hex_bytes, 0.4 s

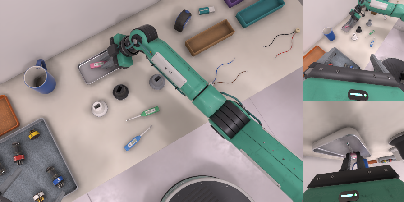R -174 968 355, -71 69 -15, 21 0 -98, 19. L -280 717 -58, 25 66 71, 86 18 -47, 110. Camera 988, 0 98 21, 100 0 0

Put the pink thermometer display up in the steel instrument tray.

7F28037F7800800800A2C800800800800800800000
